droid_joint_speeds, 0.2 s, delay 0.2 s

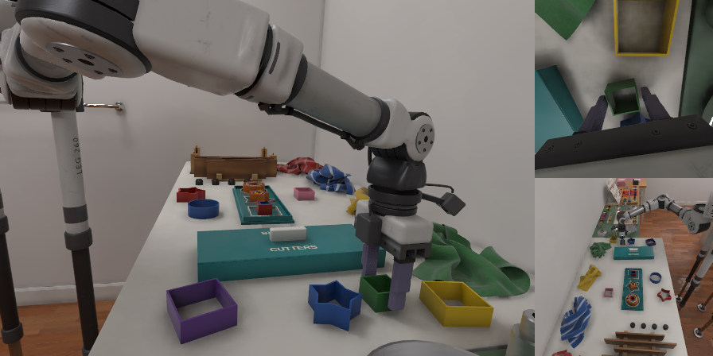R joints 40 97 -107 87 -82 73 17, 806 17 25, 0 0 -100, 47 -88 0, 58. Torso joints 636. Base. Camera 727 -426 272, -22 95 -21, 97 23 4

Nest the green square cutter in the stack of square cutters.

[0.00, 0.00, 0.00, 0.00, 0.00, 0.00, 0.00, 0.62, 0.000, 0.000, 0.000, 0.00]
